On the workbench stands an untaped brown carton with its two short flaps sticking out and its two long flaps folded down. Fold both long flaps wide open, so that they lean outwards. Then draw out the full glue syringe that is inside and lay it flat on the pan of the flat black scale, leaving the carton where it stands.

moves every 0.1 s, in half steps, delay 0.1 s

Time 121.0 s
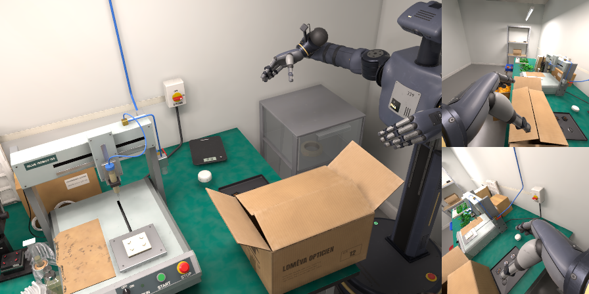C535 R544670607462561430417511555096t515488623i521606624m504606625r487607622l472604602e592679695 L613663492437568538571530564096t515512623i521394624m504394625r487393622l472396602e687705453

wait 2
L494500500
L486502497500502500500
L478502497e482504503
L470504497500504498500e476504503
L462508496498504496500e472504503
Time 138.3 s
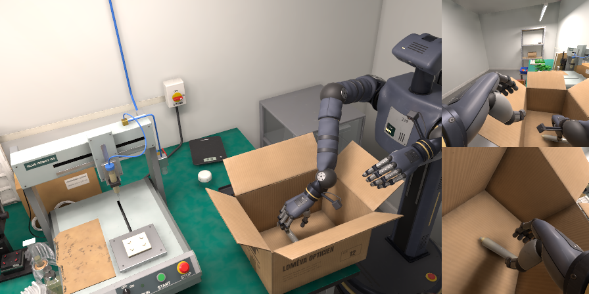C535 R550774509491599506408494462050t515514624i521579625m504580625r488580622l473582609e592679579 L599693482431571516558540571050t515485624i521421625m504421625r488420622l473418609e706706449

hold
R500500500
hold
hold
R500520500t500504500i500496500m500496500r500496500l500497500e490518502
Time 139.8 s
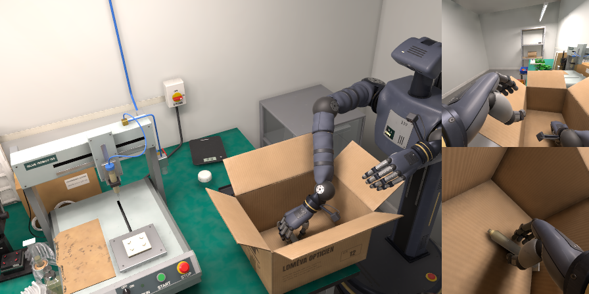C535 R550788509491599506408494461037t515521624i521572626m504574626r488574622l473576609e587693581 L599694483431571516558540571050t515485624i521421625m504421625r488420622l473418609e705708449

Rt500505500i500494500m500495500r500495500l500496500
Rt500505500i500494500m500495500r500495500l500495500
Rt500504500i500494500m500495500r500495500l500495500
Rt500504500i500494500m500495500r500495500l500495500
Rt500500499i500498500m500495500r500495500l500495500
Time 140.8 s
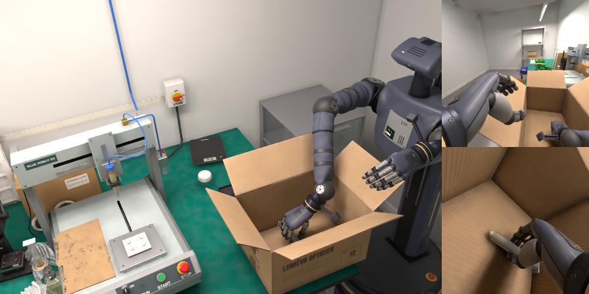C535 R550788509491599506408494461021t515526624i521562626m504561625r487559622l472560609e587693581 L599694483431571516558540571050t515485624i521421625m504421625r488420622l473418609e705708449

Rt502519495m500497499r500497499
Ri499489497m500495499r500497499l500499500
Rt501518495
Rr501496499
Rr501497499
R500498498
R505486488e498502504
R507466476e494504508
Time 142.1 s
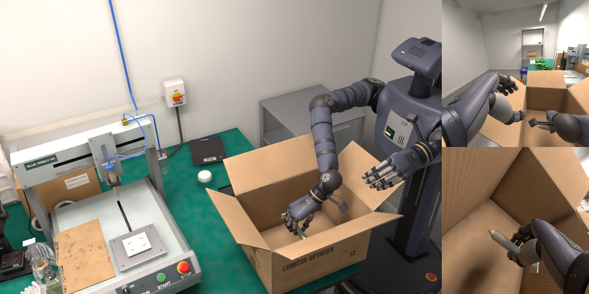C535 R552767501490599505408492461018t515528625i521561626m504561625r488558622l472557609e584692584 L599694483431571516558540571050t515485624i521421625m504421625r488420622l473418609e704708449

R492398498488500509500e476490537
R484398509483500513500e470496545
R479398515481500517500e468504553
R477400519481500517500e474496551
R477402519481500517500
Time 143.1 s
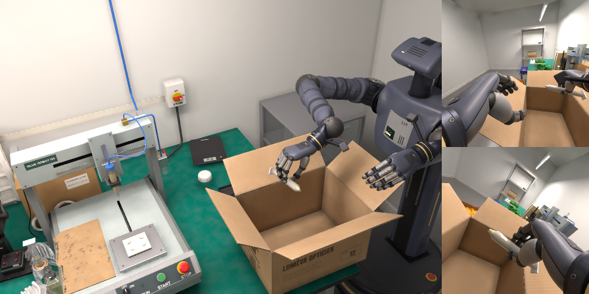C535 R541710506462589473416455470018t515528625i521561626m504561625r488558622l472557609e574682607 L599694483431571516558540571050t515485624i521421625m504421625r488420622l473418609e704708449

R460418540483506513500
R449438556488510507500 L500500500
R441460569494512502500
R436484577498514496500
R434502579502518494500t500518494i500488496m500495497r500499500
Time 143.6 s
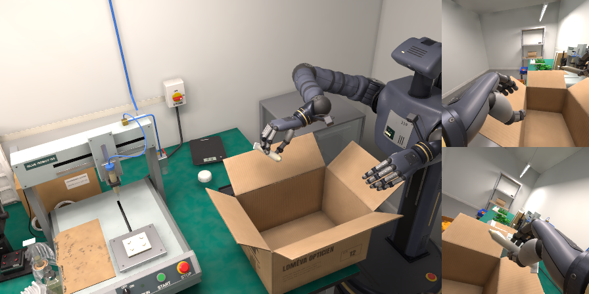C535 R527693521453582468417446482018t515528625i521561626m504561625r488558622l472557609e573676620 L599694482431571516558540571050t515485624i521421625m504421625r488420622l473418609e705708449

R434514579504518492500
R436518579504518490500
R438520583504518490500e488524542
R442522583506516490500e490526544
R446528584504514490500
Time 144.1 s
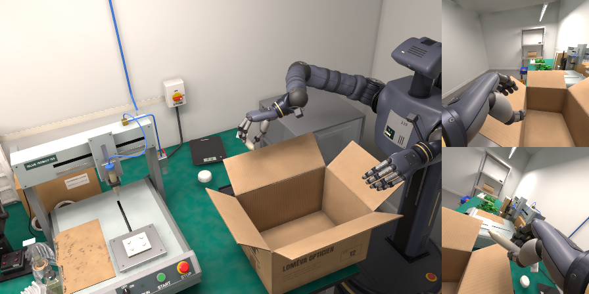C535 R510697544456587478411454495018t515528624i522561626m504561625r488559622l472557609e570679633 L599694482431571516558540571050t515485624i521421625m504421625r488420622l473418609e705708449

R448532584504514490500
R452536584506514490500
R456540586506512490500
R460544586504512490500
R462546584504510490500
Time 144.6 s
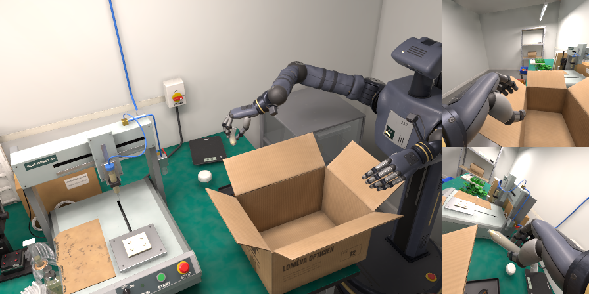C535 R497707568463592488407463504017t515528624i522561626m504561625r488559622l472557609e569685646 L599694482431571516558540571050t515485624i521421625m504421625r488420622l473418609e705708449

R466548585504508492500
R468552585504508492500
R472554583504508490500
R474556583504508490500
R474556583504508492500
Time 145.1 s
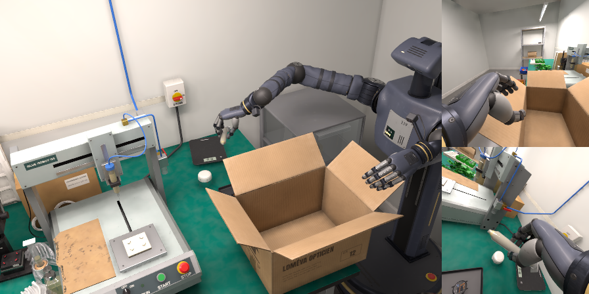C535 R488722592470595494405471511017t515528624i522561626m504561625r488559622l472557609e570691659 L599694483431571516558540571050t515485624i521421625m504421625r488420622l473418609e705708449

R474556583504506492500
R474554583504506492500
R474556583504508492500
R474556583504508490500
R474558585504508490500
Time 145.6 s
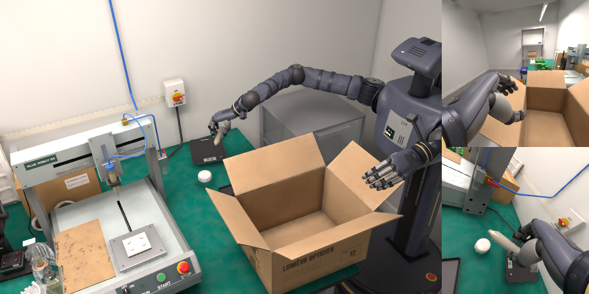C535 R482738615478598500404478516017t515528624i522561626m504561625r488559622l472557609e573698669 L599694483431571516558540571050t515485624i521421625m504421625r488420622l473418609e705708449

R474556583504506492500
R474556583504506492500
R474556583504508492500
R474556583504508492500
R474556583504506492500
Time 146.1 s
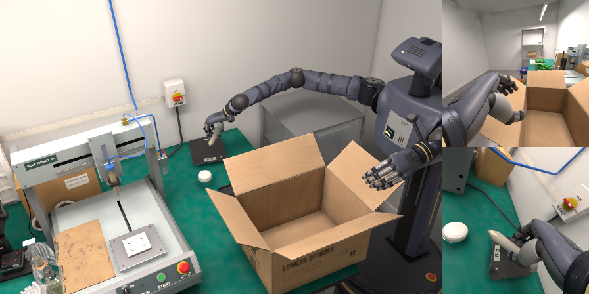C535 R475754639487599505404486522017t515528624i522561626m504561625r488559622l472557609e574704673 L599694483431571516558540571050t515485624i521421625m504421625r488420622l473418609e705708449

R474556583504506492500
R474556583504508492500
R475552577504506492500
R481540559504504494500
R488528540504504496500
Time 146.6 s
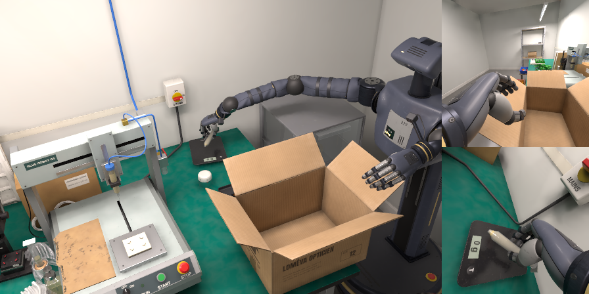C535 R468770661496600509404493527017t515528624i522561626m504561625r488559622l472557609e572711669 L599694483431571516558540571050t515485624i521421625m504421625r488420622l473418609e705708449

R495514522
R498502506
Rt501517495r500497499
hold
R500502500
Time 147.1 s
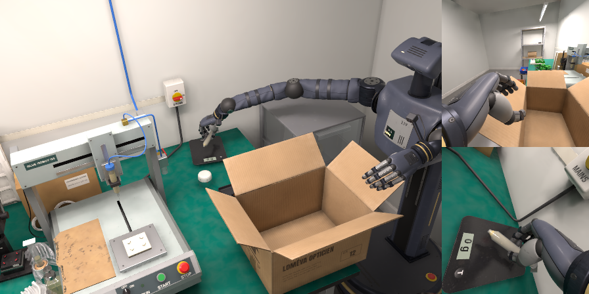C535 R467772665497599510404494529018t515528624i522561626m504561625r488558622l472557609e571714665 L599694483431571516558540571050t515485624i521421625m504421625r488420622l473418609e705708449

R496514500498498500500
R494528498496496500500
R492536498
R492536500498496500500
R494528500
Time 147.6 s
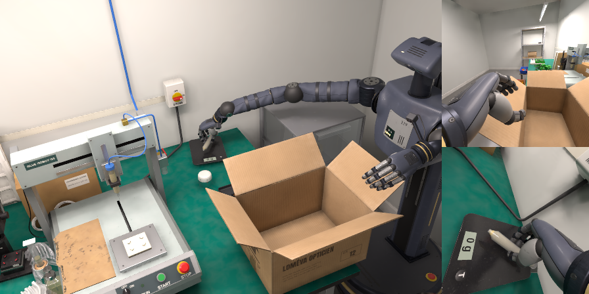C535 R466779665497600508404495527017t515528624i522561626m504560625r487558622l472557609e570717662 L599694483431571516558540571050t515485624i521421625m504421625r488420622l473418609e705708449

R498522500
R500516500500500502500
R502514500
R500508500
hold
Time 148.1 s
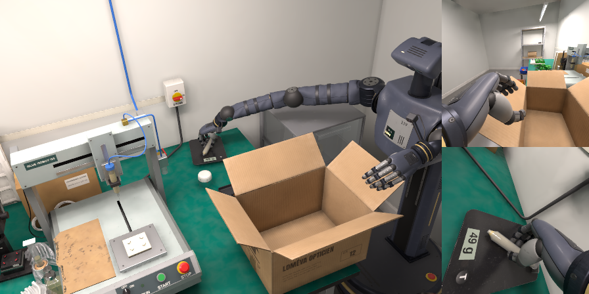C535 R465784665496600508403494525017t515528624i522561626m504560624r488558622l472557609e569721658 L599694483431571516558540571050t515485624i521421625m504421625r488420622l473418609e705708449

R500500500
hold
Rt500513497i499491497m501497499r500499500
Rt500505499i499497499m500499500
Rt500499500i500501500m500501500r500501500l500501500
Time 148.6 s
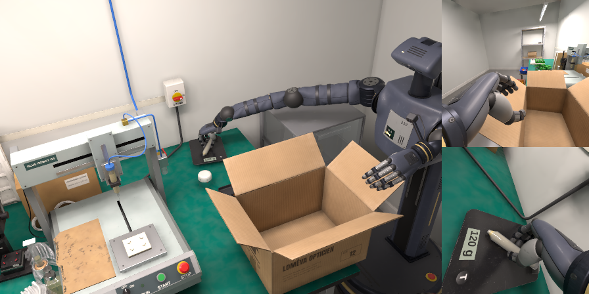C535 R465784665496600508403494525018t515528625i521561626m504560625r487558622l472557609e569721657 L599694483431571516558540571050t515485624i521421625m504421625r488420622l473418609e705708449

Rt500498500i500502500m500502500r500503500l500503500
Rt500497500i501503500m500504500r500504500l500504500
Rt500497500i500504500m500505500r500505500l500505500
Rt500497499i500508499m500506500r500510500l500508500
Rt500500499i499506499l500509500
